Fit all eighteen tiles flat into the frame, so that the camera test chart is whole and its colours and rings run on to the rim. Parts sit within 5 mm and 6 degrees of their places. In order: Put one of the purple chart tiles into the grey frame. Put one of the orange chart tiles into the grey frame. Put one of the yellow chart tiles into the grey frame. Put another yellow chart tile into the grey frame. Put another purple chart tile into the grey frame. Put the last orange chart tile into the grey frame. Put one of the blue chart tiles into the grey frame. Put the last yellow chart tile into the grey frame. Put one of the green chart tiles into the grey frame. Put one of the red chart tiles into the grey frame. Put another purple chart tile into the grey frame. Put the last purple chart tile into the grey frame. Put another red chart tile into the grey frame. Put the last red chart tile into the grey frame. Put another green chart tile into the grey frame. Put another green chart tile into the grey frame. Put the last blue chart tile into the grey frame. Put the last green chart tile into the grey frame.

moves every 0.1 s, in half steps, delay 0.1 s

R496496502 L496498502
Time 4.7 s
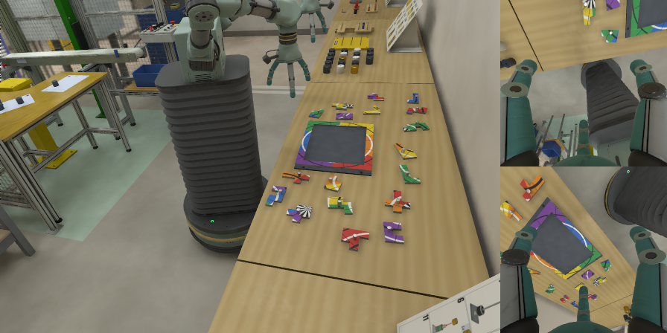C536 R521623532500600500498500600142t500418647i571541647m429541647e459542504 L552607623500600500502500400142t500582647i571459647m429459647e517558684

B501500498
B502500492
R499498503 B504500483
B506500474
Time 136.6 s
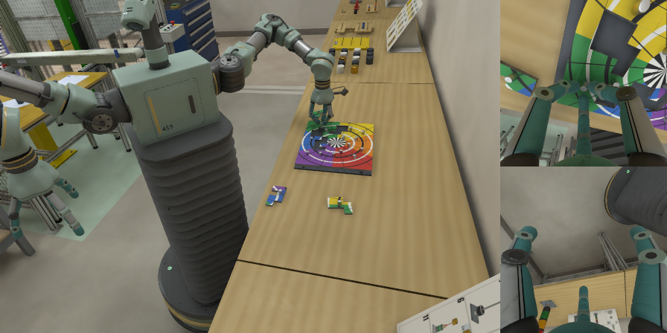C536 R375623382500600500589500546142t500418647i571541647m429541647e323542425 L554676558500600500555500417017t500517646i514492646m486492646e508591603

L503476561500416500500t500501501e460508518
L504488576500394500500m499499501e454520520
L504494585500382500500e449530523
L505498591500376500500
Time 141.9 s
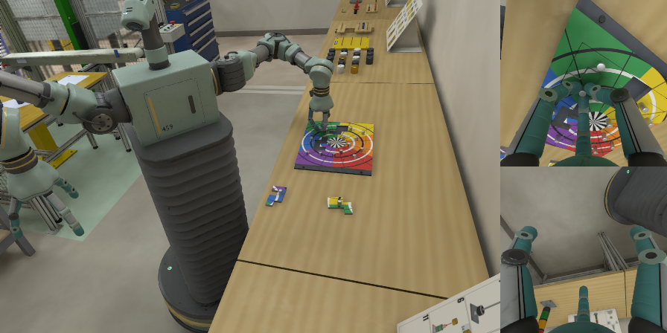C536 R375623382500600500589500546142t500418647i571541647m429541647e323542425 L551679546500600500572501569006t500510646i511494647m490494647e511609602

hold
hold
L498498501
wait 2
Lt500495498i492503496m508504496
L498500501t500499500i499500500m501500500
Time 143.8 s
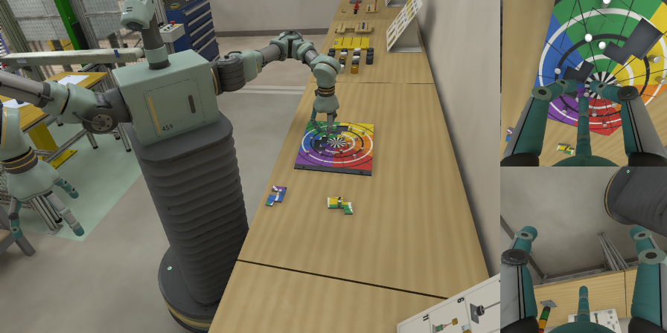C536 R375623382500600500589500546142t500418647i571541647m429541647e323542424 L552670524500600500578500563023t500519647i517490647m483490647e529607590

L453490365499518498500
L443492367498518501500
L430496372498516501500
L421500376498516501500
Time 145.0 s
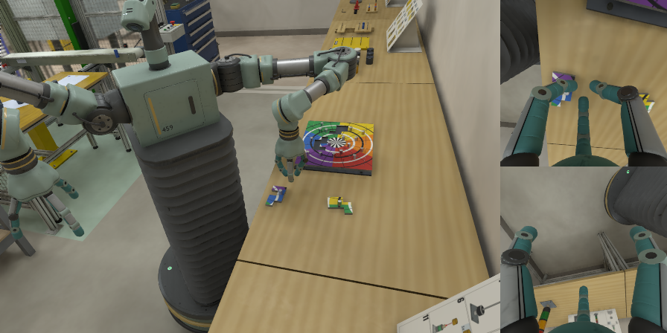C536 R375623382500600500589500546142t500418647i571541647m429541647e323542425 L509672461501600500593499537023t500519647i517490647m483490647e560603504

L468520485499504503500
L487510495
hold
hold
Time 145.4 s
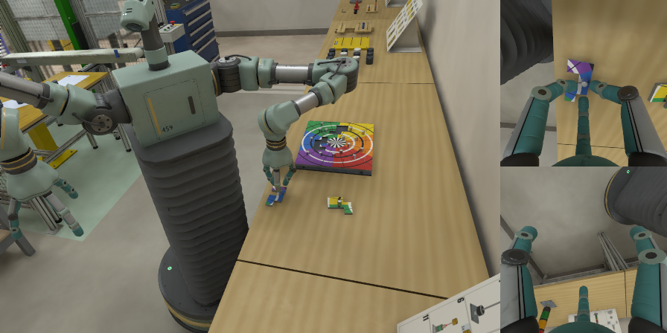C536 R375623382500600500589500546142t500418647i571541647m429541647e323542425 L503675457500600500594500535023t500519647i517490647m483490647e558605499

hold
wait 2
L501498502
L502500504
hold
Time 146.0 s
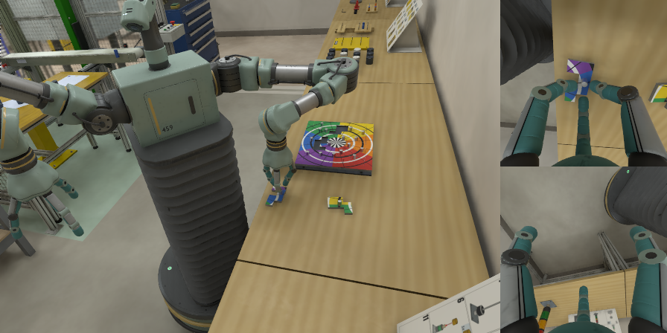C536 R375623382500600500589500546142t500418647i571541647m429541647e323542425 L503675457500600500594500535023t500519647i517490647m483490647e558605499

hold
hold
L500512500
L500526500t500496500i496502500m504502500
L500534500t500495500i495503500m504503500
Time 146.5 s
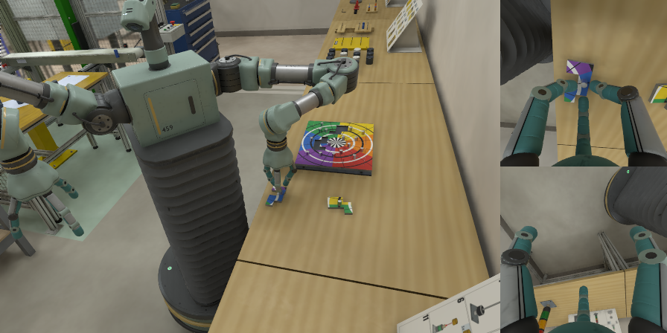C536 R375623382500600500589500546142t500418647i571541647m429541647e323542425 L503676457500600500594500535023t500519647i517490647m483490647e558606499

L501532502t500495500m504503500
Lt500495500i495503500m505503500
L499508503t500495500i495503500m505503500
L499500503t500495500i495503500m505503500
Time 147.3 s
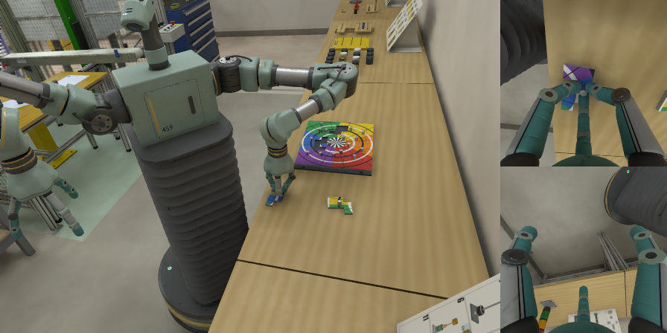C536 R375623382500600500589500546142t500418647i571541647m429541647e323542425 L503682457500600500594500535008t500511647i510494647m489494647e558609499

L502472504499502498500
L512452510499514498500
L525442519500532500500
L546444533500558500500t500491495i488507493m511506493
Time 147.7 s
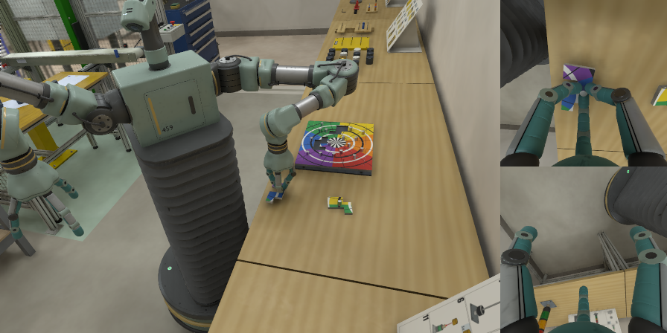C536 R375623382500600500589500546142t500418647i571541647m429541647e323542425 L504677458500600500595500531007t500511646i510494647m490494646e559607500

L563456547500582500500t500493497i491505495m509505495e515448598
L575470561500600500500
L578480568500610500500t500491496i489507493m512507493
L576486572500614500500t500490495i487508492m513507493
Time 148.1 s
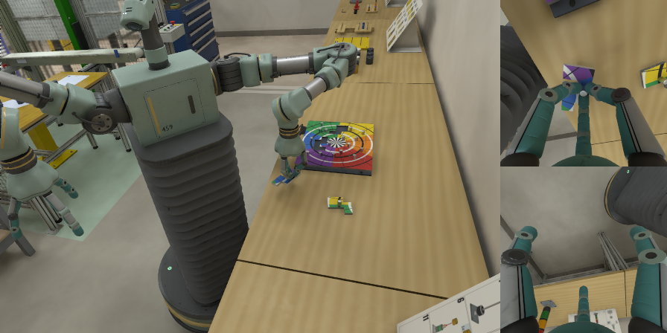C536 R375623382500600500589500546142t500418647i571541647m429541647e323542425 L517670467500600500597500477007t500511646i510494647m490494646e561598520

L570490574500616500500m514508492
L564492575500614500500
L558494576501612497500
L554496578501610497500
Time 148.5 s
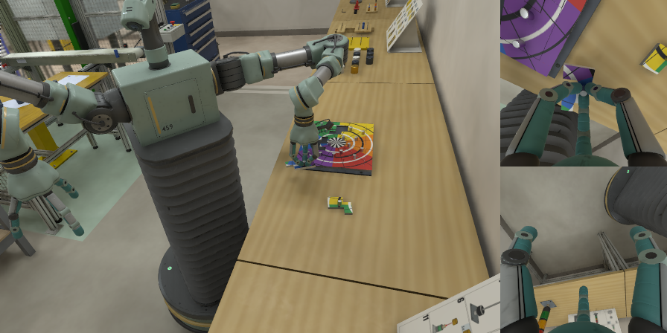C536 R375623382500600500589500546142t500418647i571541647m429541647e323542425 L528668480499600500563500422007t500511646i510494647m490494646e558600543

L548496579501610497500
L545500582500610500500
L540502585500612500500
L535504590500614500500e447518604
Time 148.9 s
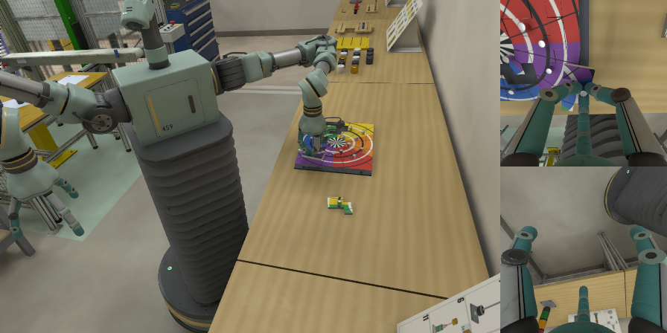C536 R375623382500600500589500546142t500418647i571541647m429541647e323542425 L536669493499600499504499400007t500511646i510494647m490494646e551606562

L531504594501616497500
L529504599501618497500
L525506599501616497500
L518506598500610500500
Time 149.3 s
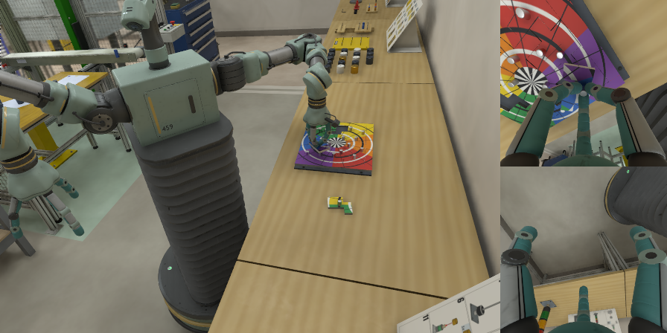C536 R375623382500600500589500546142t500418647i571541647m429541647e323542425 L541670507500600500447500415007t500511646i510494647m490494646e543606575

L511506586502592499500e434482570
L507504568502572499500e448486553
L503510543500548500500
L501518524500526500500
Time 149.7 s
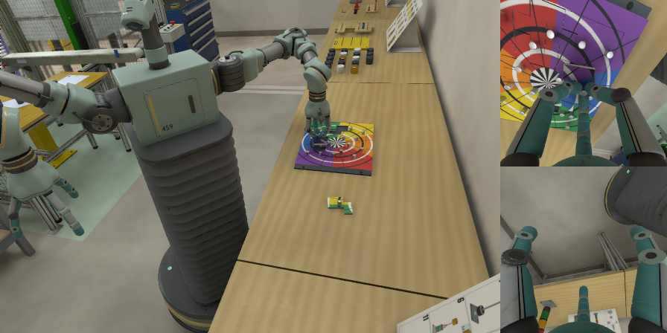C536 R375623382500600500589500546142t500418647i571541647m429541647e323542425 L543671521500600500412500452007t500511646i510494647m490494646e531603589

L500528509500512500500t500492496i490505494m509505495
L499532503t500493496i490505495
L498524501
hold
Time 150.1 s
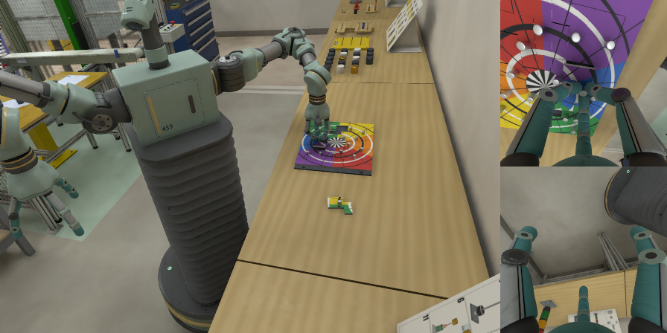C536 R375623382500600500589500546142t500418647i571541647m429541647e323542425 L544677523500600500408500460007t500511646i510494647m490494646e530603590

hold
hold
L498498501
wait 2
L500498500500502500500
L501502502500504500500
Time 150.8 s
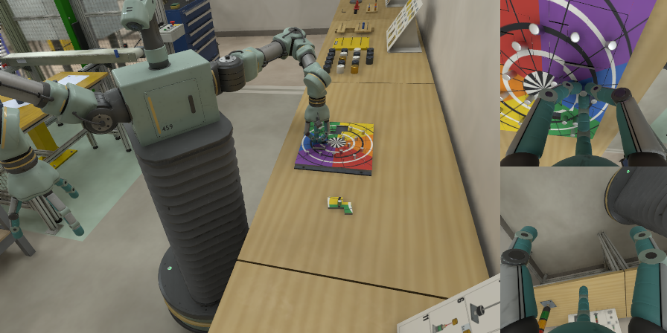C536 R375623382500600500589500546142t500418647i571541647m429541647e323542425 L544677523500600500408500460007t500511646i510494647m490494646e530603590

L501508502
L499514503
L498514501500502500500
L498510501
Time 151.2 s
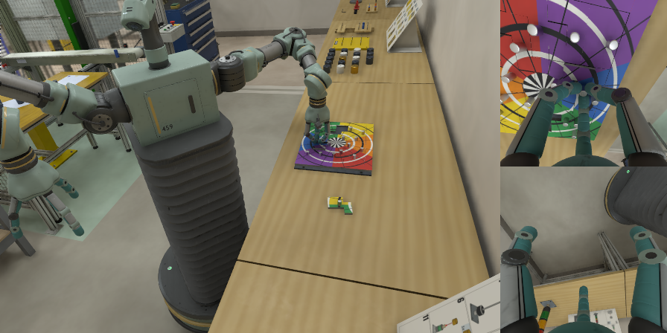C536 R375623382500600500589500546142t500418647i571541647m429541647e323542425 L544679523500600500408500462007t500511646i510494647m490494646e530603590

hold
hold
hold
hold
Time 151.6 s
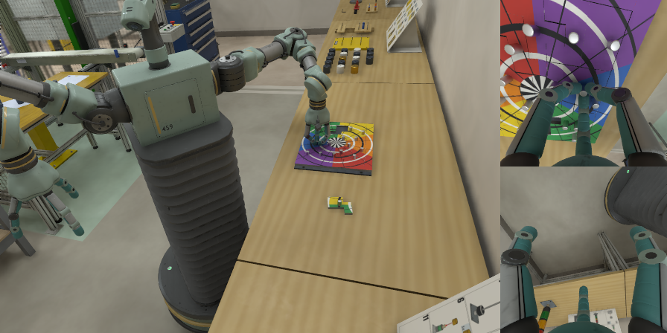C536 R375623382500600500589500546142t500418647i571541647m429541647e323542425 L544680523500600500407500462007t500511646i510494647m490494646e531603589

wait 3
L498498501t500496498i494504497m506503497
L498500501t500499500i499501500m501501500
Lt500501500i501499500m499499500
L498496501t500502500i502499500m498499500
L498480501t500504499i503498499m497498499
L497462499500498500500t500506500i506497500m495497500e496500504
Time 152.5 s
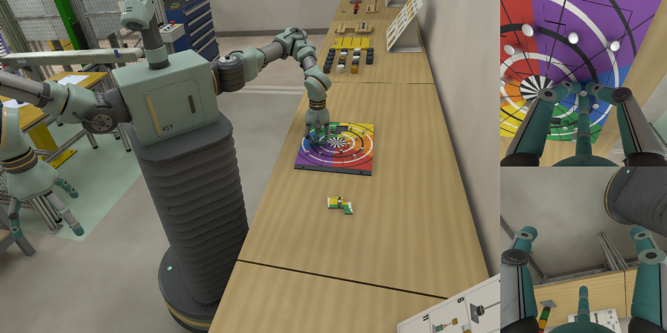C536 R375623382500600500589500546142t500418647i571541647m429541647e323542425 L544680523500600500407500462011t500513646i512493647m488493647e530603589

L498452487500486500500i505497500
L498454474499468498500
L501464448500440500500m499499500
L502476428500414500500
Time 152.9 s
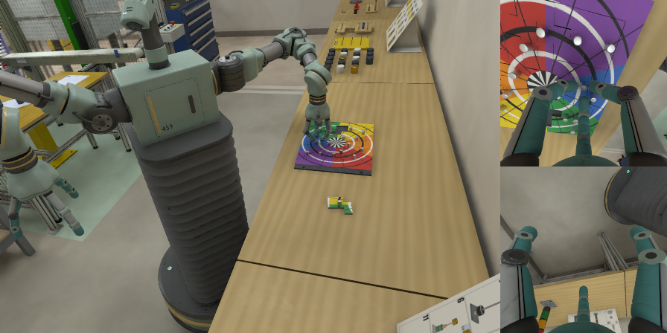C536 R375623382500600500589500546142t500418647i571541647m429541647e323542425 L544673520500600500412500452022t500519646i516490647m483491647e532604588

L504482409500392500500e574520419
L504486400500378500500
L504486395500372500500
L503488394500370500500
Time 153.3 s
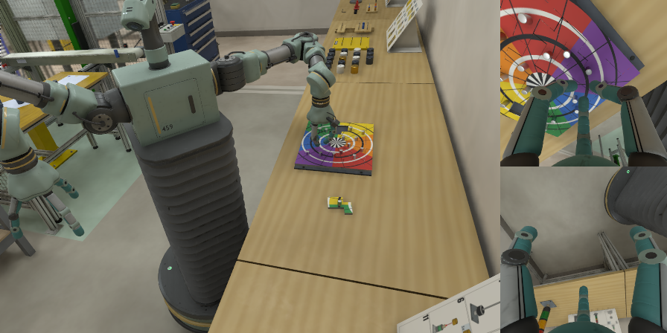C536 R375623382500600500589500546142t500418647i571541647m429541647e323542425 L545670505500600500456500410023t500519646i517490647m483490647e545606573

L502490392500368500500
L502492392499368498500
L502494392499368498500
L503496394499368498500e537482386
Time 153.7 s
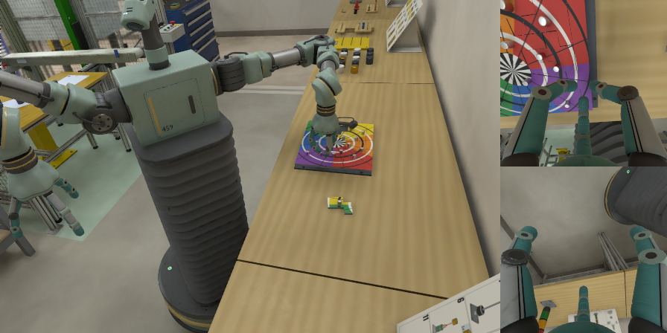C536 R375623382500600500589500546142t500418647i571541647m429541647e323542425 L546669486500600501530501405023t500519646i517490647m483490647e555603553

L503498394498368501500e531484382
L503500394498368501500e525488385
L504504391497368499500e519494386
L502506392499368498500
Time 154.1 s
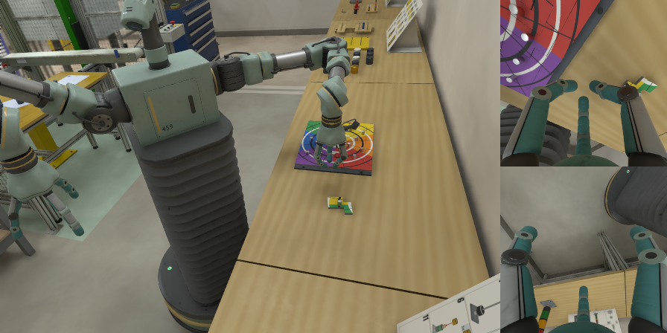C536 R375623382500600500589500546142t500418647i571541647m429541647e323542425 L546669470500600500583500444023t500519646i517490647m483490647e559601539

L502506392499370498500
L501508394500372500500
L503508403498382501500
L503510416497396499500
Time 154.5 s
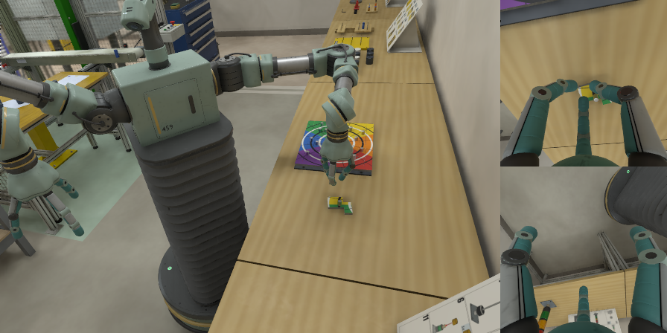C536 R375623382500600500589500546142t500418647i571541647m429541647e323542425 L547671449500600501597500526023t500519646i517490647m483490647e561603515

L502516441497424499500
L501524462499448498500
L500520482
L499510494500488500500
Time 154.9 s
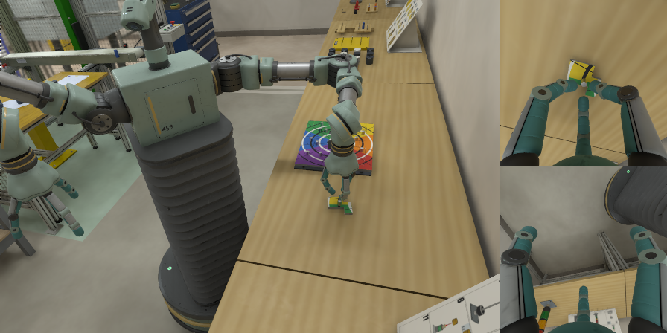C536 R375623382500600500589500546142t500418647i571541647m429541647e323542425 L548674439500600500578500563023t500519646i517490647m483490647e560606508

hold
hold
hold
L499512503
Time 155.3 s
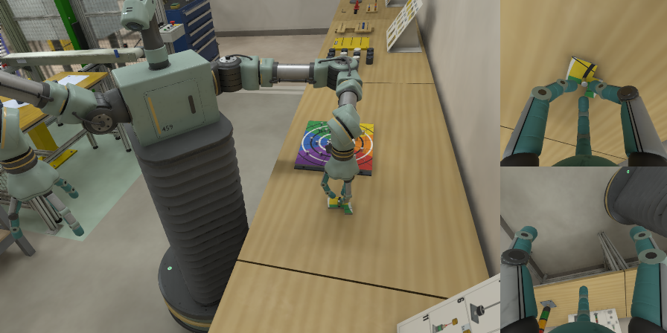C536 R375623382500600500589500546142t500418647i571541647m429541647e323542425 L548675438500600500574500567023t500519646i517490647m483490647e560607507

L500526504t500496500i496503500m504502500
L500534504t500495500i495503500m504503500
L502530504t500495500i495503500m504503500
L501518502t500495500i495503500m505503500
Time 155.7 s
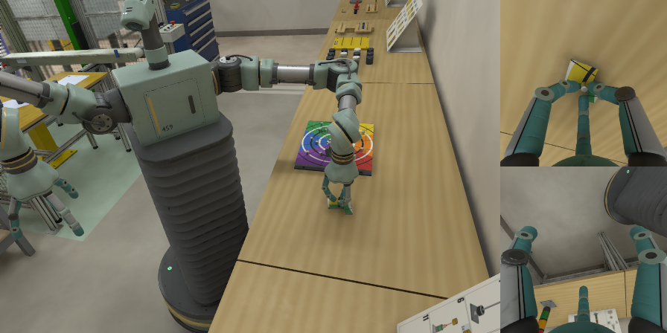C536 R375623382500600500589500546142t500418647i571541647m429541647e323542425 L548680439500600500574500567014t500514647i513493647m487493647e560609507

Lt500495500i495503500m505502500
Lt500495500i495503500m505503500
Lt500498499i496502498m504502498
Lt500494496i491505494m509505494
Lt500490494i486508490m514507491
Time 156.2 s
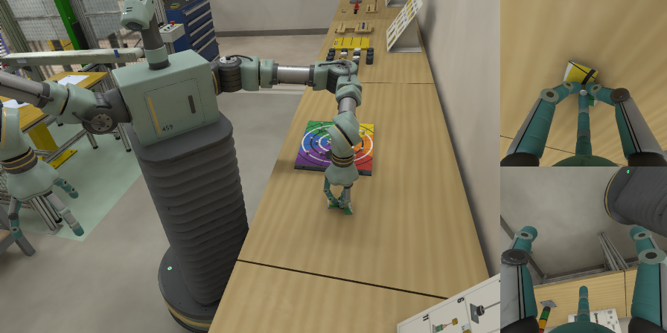C536 R375623382500600500589500546142t500418647i571541647m429541647e323542425 L548681439500600500574500567008t500512647i511494648m489494648e560610507

L498486501t500489494i485508490m514508491
L498472505500502500500i486508491
L501450520498508501500e504470518
L507440541500518500500m513507492
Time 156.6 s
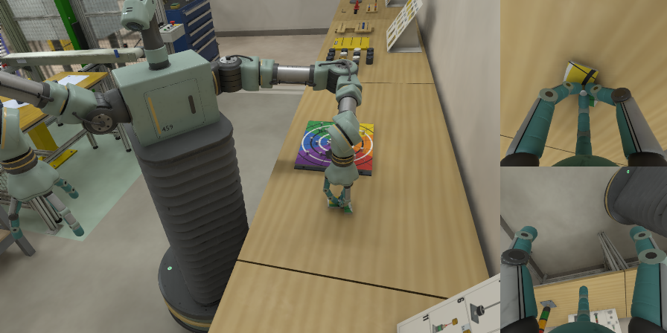C536 R375623382500600500589500546142t500418647i571541647m429541647e323542425 L548680439500600500574500567007t500511646i510494647m490495646e560609507

L516442573499532498500
L519454602500546500500
L525470626500558500500
L527478641500564500500
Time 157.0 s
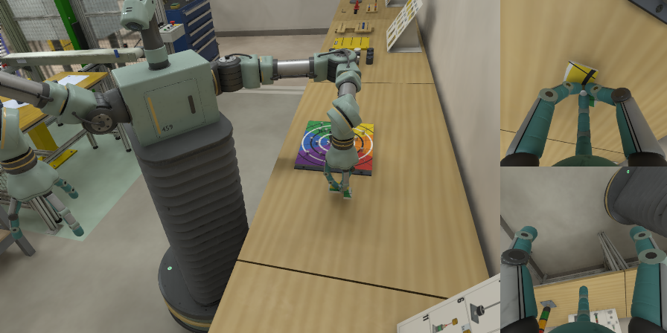C536 R375623382500600500589500546142t500418647i571541647m429541647e323542425 L550671449501600500584500554007t500511646i510494647m490495646e561603518

L529486649500568500500
L530488650500570500500
L530492650502570499500
L530494650502570499500
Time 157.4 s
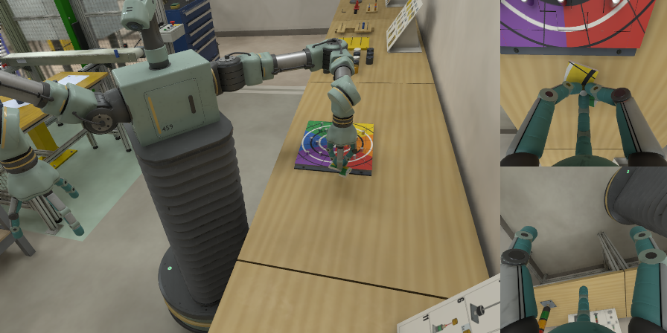C536 R375623382500600500589500546142t500418647i571541647m429541647e323542425 L556668476500600499599500513007t500511646i510494647m490495646e557603550

L528496651502570499500
L528498651502570499500e429512631
L528502651502570499500e424510620
L529504649502570499500e419506612
